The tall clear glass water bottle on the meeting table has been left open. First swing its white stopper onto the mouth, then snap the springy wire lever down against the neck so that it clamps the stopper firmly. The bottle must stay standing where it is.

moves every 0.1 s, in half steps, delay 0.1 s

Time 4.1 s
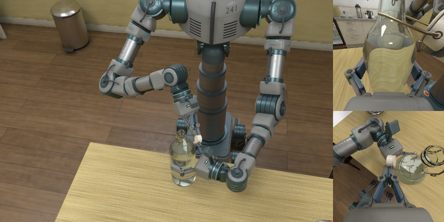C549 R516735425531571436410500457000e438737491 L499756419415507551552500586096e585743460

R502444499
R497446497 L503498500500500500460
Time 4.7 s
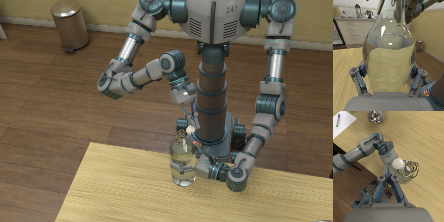C549 R512720424531571436410500457000e438729484 L499755419415507552552500586087e585743460

R472472493
R475480493
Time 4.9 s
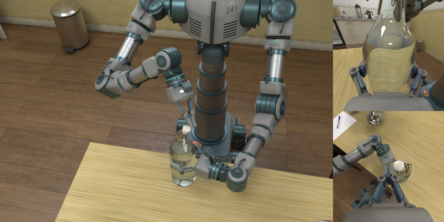C549 R509717423531571436410500457000e436727484 L499755419415507552552500586087e585743460

R481486493
R492490497
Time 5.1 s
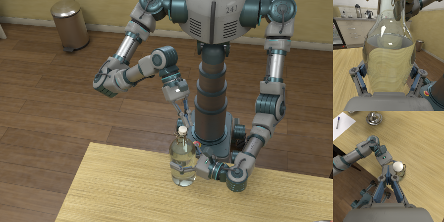C549 R507715422531571436410500457000e434726485 L499755419415507552552500586087e585743460

R497490503
R492486509
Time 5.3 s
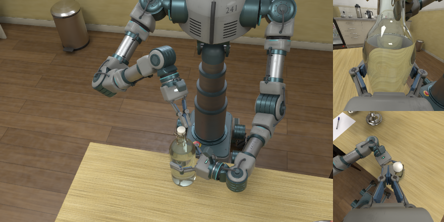C549 R506715422531571436410500457000e434726485 L499755419415507552552500586087e585743460

R485482513
R467488508
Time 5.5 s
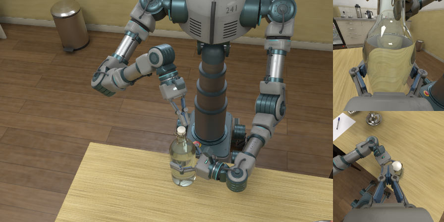C549 R505713424531571436410500457000e433725485 L499755419415507552552500586087e585743460

R453498498
R455508494
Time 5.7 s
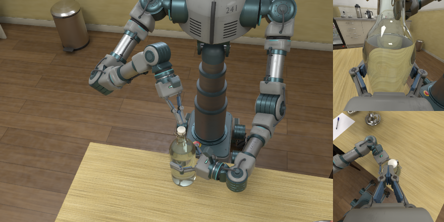C549 R499713423531571436410500457000e429724488 L499755419415507552552500586087e584743460

R468514491
R485510495
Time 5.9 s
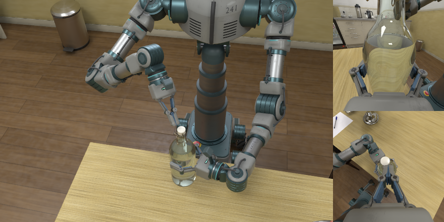C549 R496715422531571436410500457000e426725491 L499755419415507552552500586087e585743460

hold
hold
